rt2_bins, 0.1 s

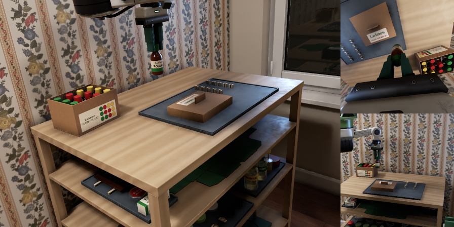R 759 -56 235, 0 -1 -100, 7 100 -1, 23. Base. Camera 50 644 412, 64 -67 -38, -74 -66 -8

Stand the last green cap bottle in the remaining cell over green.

0 139 144 128 128 128 128 254 128 128 128
